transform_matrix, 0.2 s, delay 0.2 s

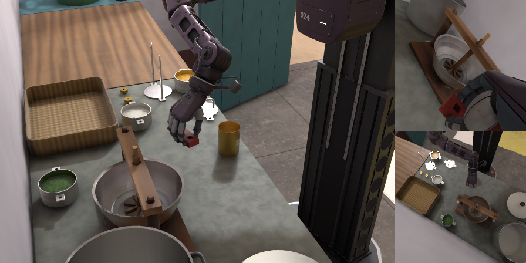R 491 -14 136, 0 0 -100, 99 16 0, 23, tips 15 22 104, 17 59 105, 3 57 105, -11 55 102, -23 55 92. Base. Camera 993 802 782, -45 -70 -55, -84 55 -1
matrix: -0.157 0.988 -0.002 0.491 0.988 0.157 0.000 -0.014 0.001 -0.002 -1.000 0.136; gripper: 0.023; thumb: 0.015 0.022 0.104; index: 0.017 0.059 0.105; middle: 0.003 0.057 0.105; ring: -0.011 0.055 0.102; little: -0.023 0.055 0.092
base: 0.000 0.000 0.000

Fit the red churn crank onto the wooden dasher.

matrix: -0.112 0.994 -0.001 0.569 0.994 0.112 -0.005 0.012 -0.005 -0.001 -1.000 0.207; gripper: 0.009; thumb: 0.017 0.062 0.083; index: 0.017 0.033 0.095; middle: 0.004 0.045 0.100; ring: -0.010 0.050 0.100
